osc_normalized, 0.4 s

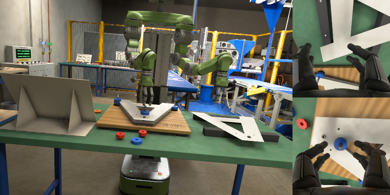R 585 -52 139, 1 0 -100, -91 -42 -1, 66, tips 18 -41 146, 18 41 146, -18 41 146, -18 -41 146. L 473 405 161, 0 0 -100, 100 -2 0, 90, tips 18 23 146, 18 -83 143, -18 -84 142, -18 23 146. Base. Camera 1666 -29 402, -98 -1 -21, -3 100 8

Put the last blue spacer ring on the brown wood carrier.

[0.063, -0.501, 0.077, 0.004, 0.005, -0.090, -0.14, 0.000, -0.008, 0.003, 0.000, -0.001, 0.007, 0.000, 0.000, 0.000, 0.000, -0.006, 0.004, 0.000, 0.000, 0.000, 0.000, 0.000, 0.000, -0.43, 0.000, 0.000, 0.000, 0.000, 0.000, 0.000, 0.000, 0.000, 0.000, 0.000, 0.000, 0.000, 0.000, 0.000, 0.000]
